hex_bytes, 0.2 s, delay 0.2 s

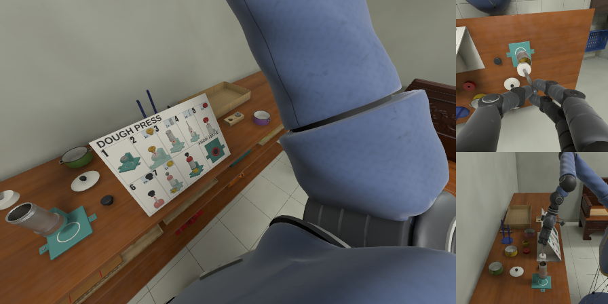R -516 221 161, -33 94 6, -78 -23 -58, 0, tips 0 -10 176, 15 12 178, -15 4 175. Base. Camera 1354, 0 73 69, 100 0 0

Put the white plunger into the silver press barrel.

8157F38347FF7ED7E3FFB800800800800800800800800800800800800
